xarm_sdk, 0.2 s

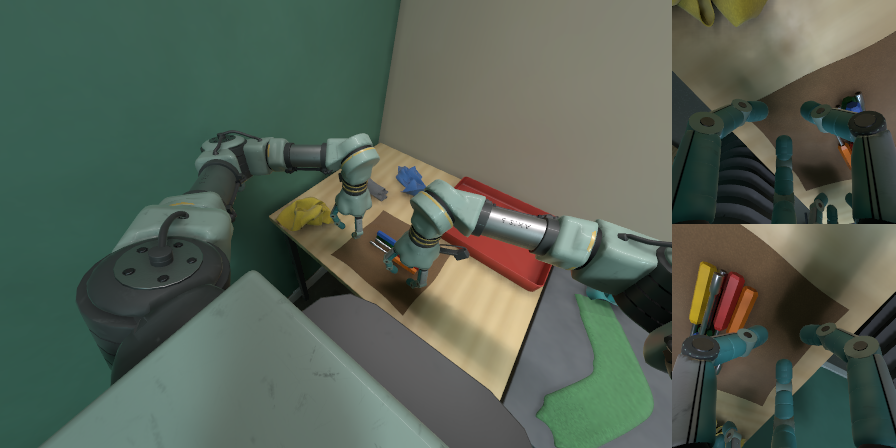R 405 88 72, 1 0 -100, -100 6 -1, 36, tips 0 -26 146, 22 13 147, -22 13 146. L 429 278 80, 1 0 -100, 100 -6 1, 36, tips 0 26 146, 22 -13 146, -22 -13 146. Base. Camera 85 51 589, 49 41 -77, 64 -77 0
right.set_servo_cartesian([405.2, 88.1, 72.3, -179.7, 0.3, -93.4])
right.set_gripper_position(212)
right.move_thumb(0.0, -25.9, 145.9)
right.move_index(22.4, 13.1, 146.5)
right.move_middle(-21.9, 12.7, 146.2)
left.set_servo_cartesian([428.9, 278.3, 79.5, 179.6, -0.1, 86.4])
left.set_gripper_position(216)
left.move_thumb(0.0, 26.4, 146.2)
left.move_index(22.2, -13.0, 146.2)
left.move_middle(-22.5, -12.9, 146.4)
base.move(0.0, 0.0, 0.0)

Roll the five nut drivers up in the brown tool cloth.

right.set_servo_cartesian([383.7, 73.9, 59.5, -180.0, 0.0, -93.4])
right.set_gripper_position(215)
right.move_thumb(0.0, -26.1, 146.0)
right.move_index(22.4, 13.5, 146.2)
right.move_middle(-22.3, 12.8, 146.4)
left.set_servo_cartesian([403.9, 266.1, 63.4, 179.8, 0.1, 86.4])
left.set_gripper_position(221)
left.move_thumb(0.0, 26.5, 146.2)
left.move_index(22.5, -13.2, 146.3)
left.move_middle(-23.3, -13.0, 146.6)
base.move(0.1, 0.1, 0.0)
